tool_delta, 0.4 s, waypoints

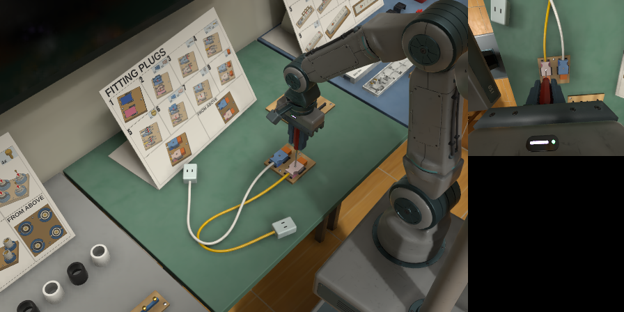R 132 1050 942, 0 100 0, -71 0 70, 20. Base. Camera 1932, -2 76 65, 100 2 0

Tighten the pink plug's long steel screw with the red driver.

R502499504499500500495 B500500500
